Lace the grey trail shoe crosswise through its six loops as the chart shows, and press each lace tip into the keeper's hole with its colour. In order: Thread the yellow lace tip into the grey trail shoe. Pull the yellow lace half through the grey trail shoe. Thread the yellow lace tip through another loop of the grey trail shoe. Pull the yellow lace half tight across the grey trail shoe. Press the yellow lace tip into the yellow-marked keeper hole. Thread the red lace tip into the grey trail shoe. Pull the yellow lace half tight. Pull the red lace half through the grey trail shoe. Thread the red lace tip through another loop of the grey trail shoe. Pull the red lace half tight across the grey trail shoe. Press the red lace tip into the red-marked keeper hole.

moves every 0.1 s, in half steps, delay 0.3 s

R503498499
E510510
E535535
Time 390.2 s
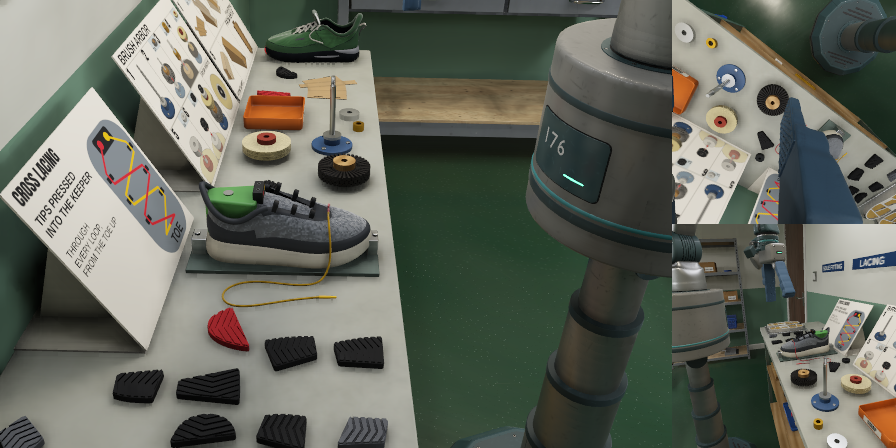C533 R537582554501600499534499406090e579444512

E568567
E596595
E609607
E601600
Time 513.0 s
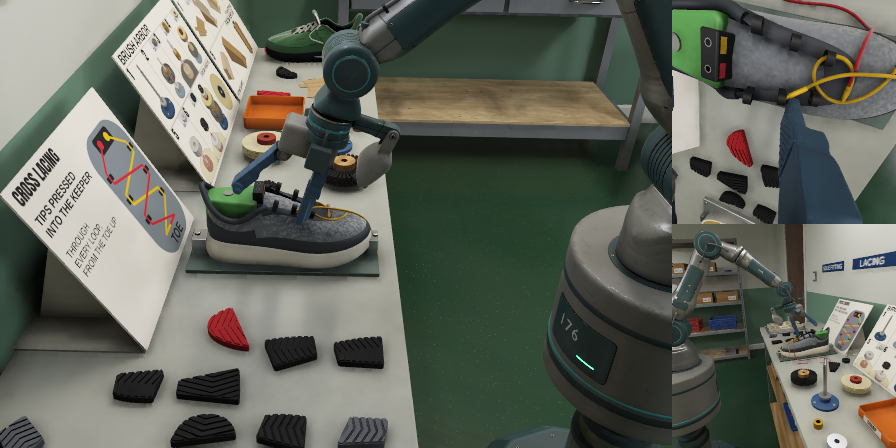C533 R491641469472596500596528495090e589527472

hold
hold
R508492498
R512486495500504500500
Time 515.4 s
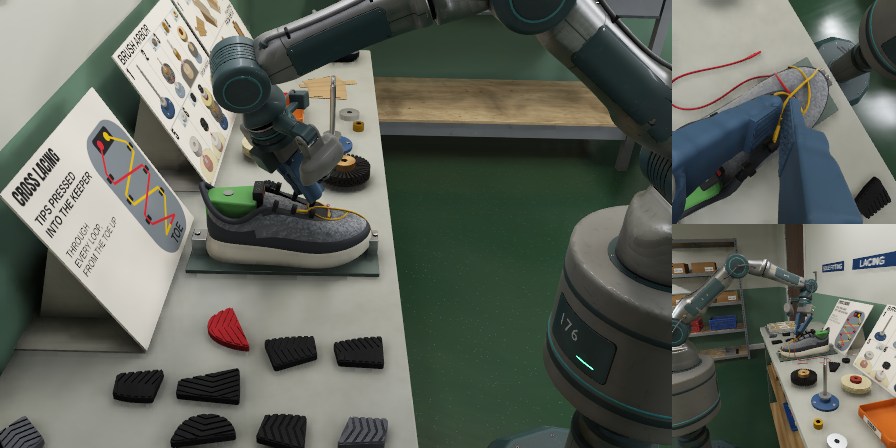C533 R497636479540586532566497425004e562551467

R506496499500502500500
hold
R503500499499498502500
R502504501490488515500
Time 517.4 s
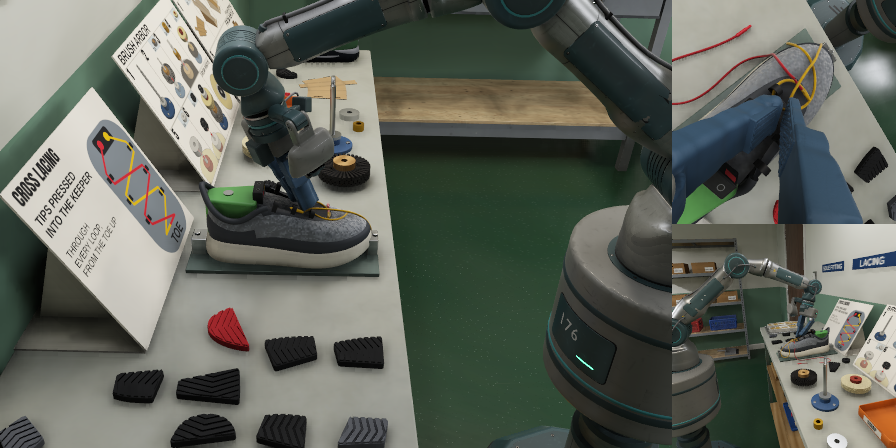C533 R495639478535593510558487420004e563549473

hold
hold
R505488504504486511500
R505478506506470522500
R503474505503454534500
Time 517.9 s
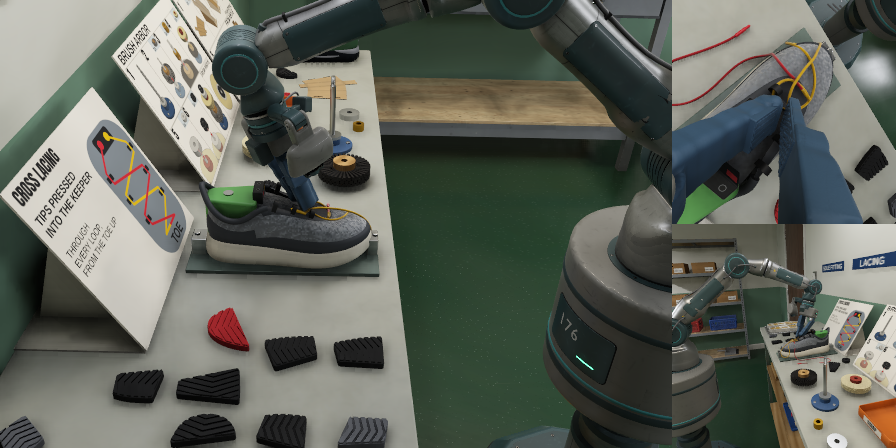C533 R495639478535593510558487419004e563549473

R496482504500442538500
R493486501498434540500
R493488498499438538500
R497490499498462524500
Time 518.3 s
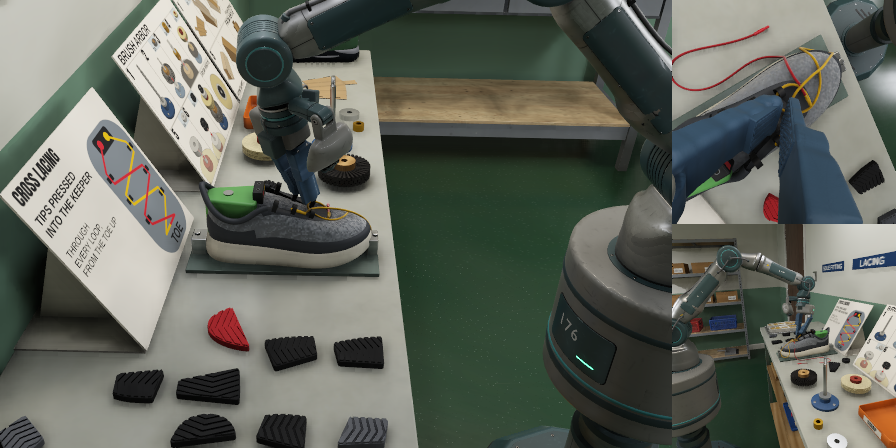C533 R495637479519597517574498432004e572540472

R500494500500486509500
hold
hold
R504498499496484506540
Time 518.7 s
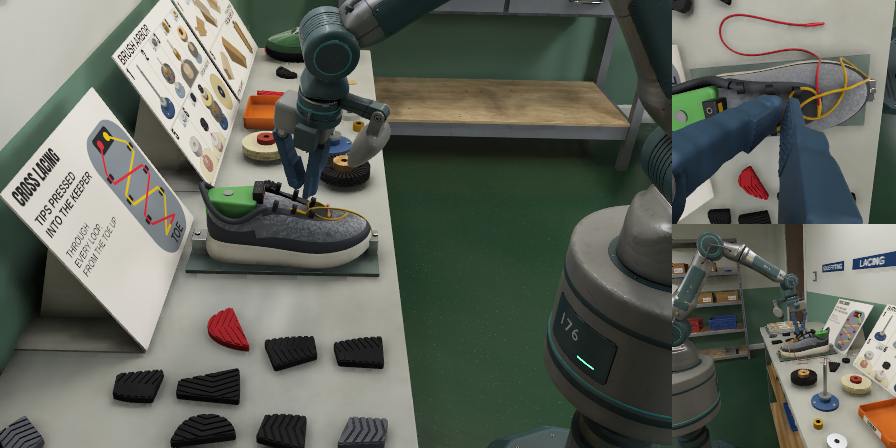C533 R494635480487598517593518467004e587529472

R503498501492466514540
R503498503490458516540
R502500501489460515540
R500502500492470511540
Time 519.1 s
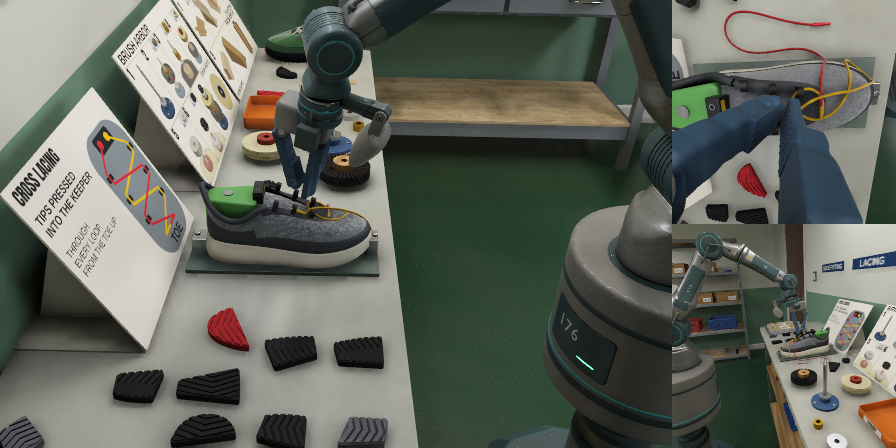C533 R493635480484598515594520472007e588528473

R500504500497482508532
R498510498498492504500
R498512498
R498508498
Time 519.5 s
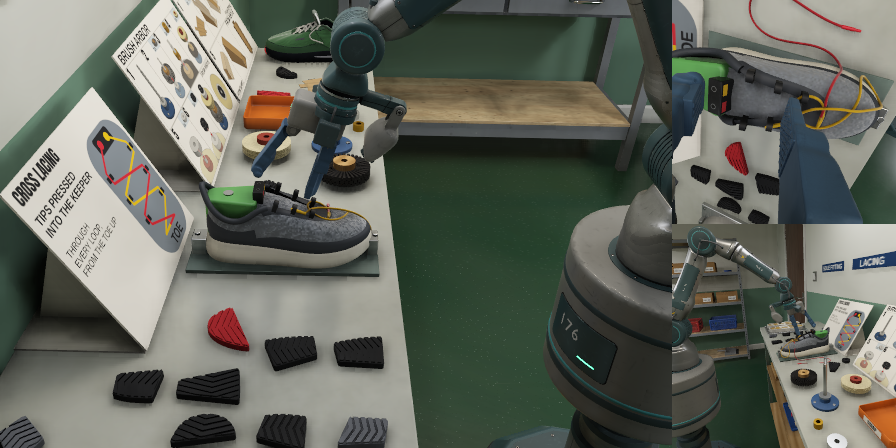C533 R493636480472596502596529497083e593525476

hold
hold
hold
R502504498
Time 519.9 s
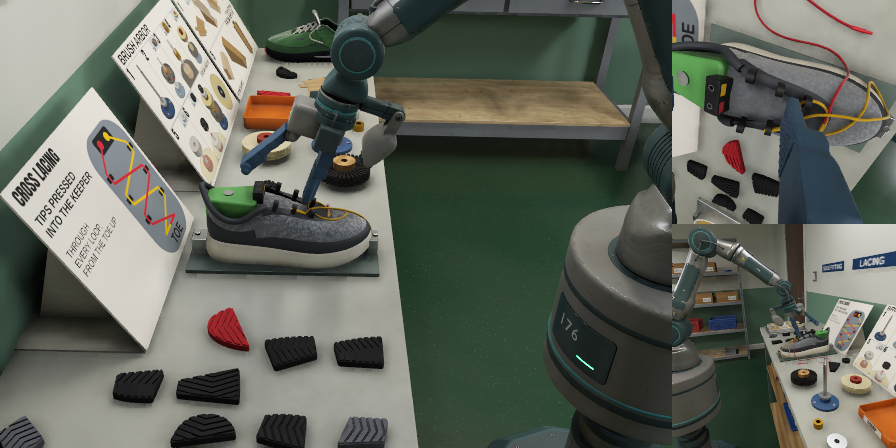C533 R492638480470595500595530500090e592526476

R500510496
R498508494
R500502490
R502498490
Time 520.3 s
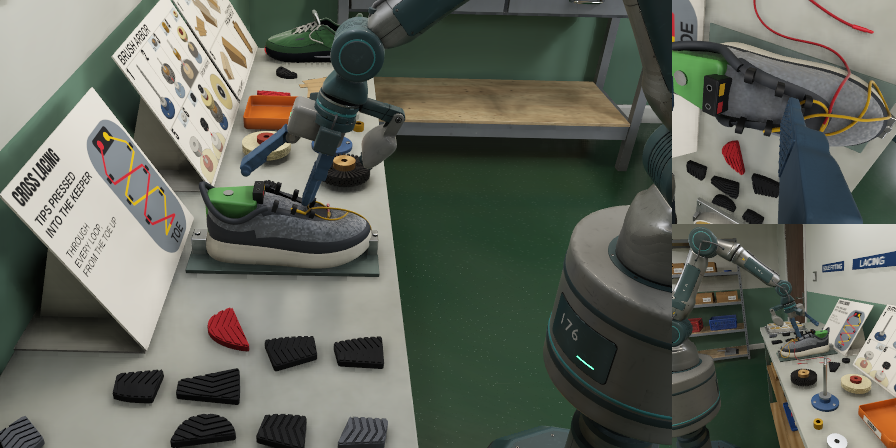C533 R492639480470595500595530500090e592526476

R502498490
R500498490
R500498490
R500498492
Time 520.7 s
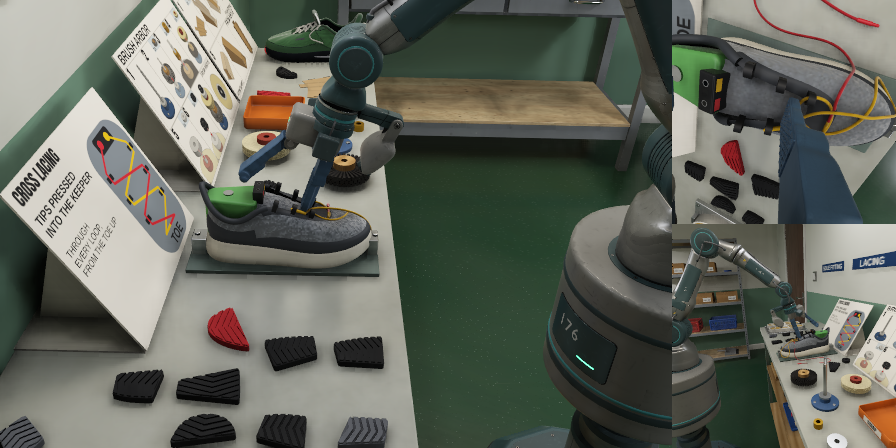C533 R492640478470595500595530500090e591526476

hold
hold
R504494500512504500500
R506488502522506498500
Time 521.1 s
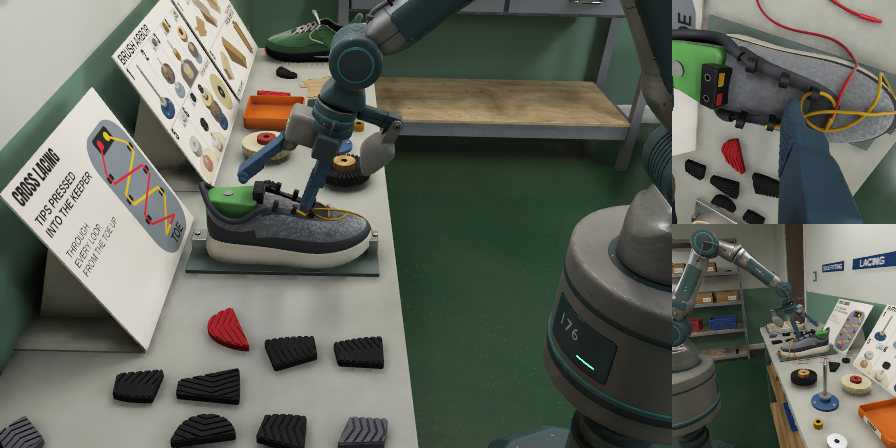C533 R491640477470595500595530500090e591526475

R506486502526508498500
R506492504526510497500
R504496504526510497500
R502496504524508497500
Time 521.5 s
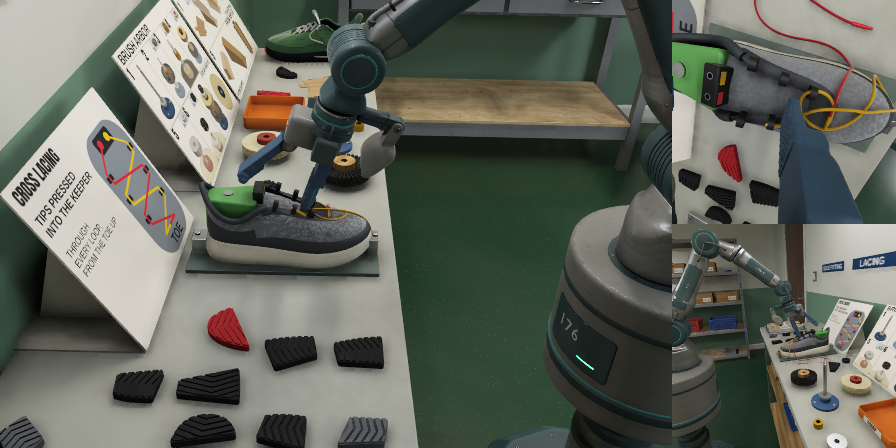C533 R492639477471595511596529501090e591526473

R500500502516504499500
R500504498508502499500
R502504496
R501500492
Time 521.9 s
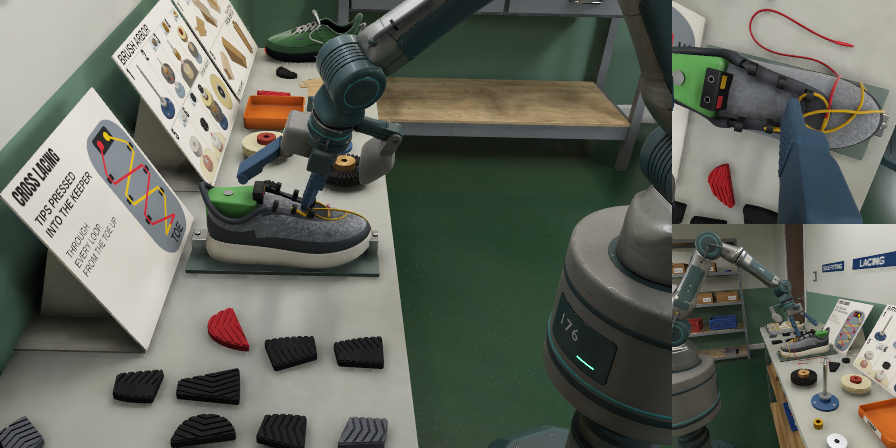C533 R492639478474592529596527499090e589527469

R501498492
R501498492
hold
R502498496
